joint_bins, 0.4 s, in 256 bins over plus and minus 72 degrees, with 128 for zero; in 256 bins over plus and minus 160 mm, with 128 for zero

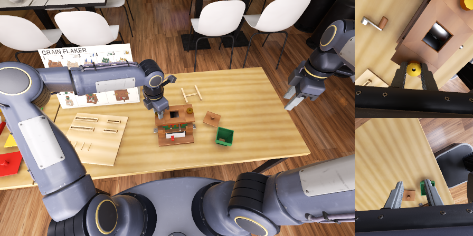R joints -52 -1 -75 98 -20 76 95, 343 -419 298, -1 0 -100, -92 39 1, 40. L joints 9 53 52 98 -59 73 -171, 441 29 151, 0 -1 -100, -85 -52 0, 26. Torso joints 494. Base. Camera 42 -9 734, 53 -6 -84, -11 -99 0

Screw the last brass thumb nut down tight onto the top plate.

128 128 128 128 128 128 128 93 145 161 171 128 95 165 127 0 129 128 128 128
